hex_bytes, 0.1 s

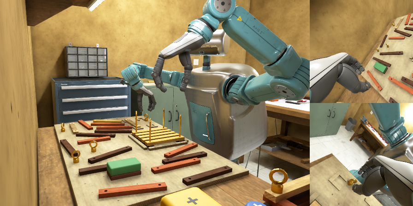R -47 254 1230, 0 100 0, 85 1 53, 35, tips 15 22 124, 21 72 125, 4 72 125. L 48 61 592, 0 100 0, 99 0 13, 36, tips 15 -21 124, 21 -72 125, 4 -72 125. Base. Camera 338, 0 18 98, 100 -1 0

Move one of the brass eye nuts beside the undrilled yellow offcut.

802808804800800800A3E800800800800800800800800800800800800800800800A0B800800800800800800800800800800800800
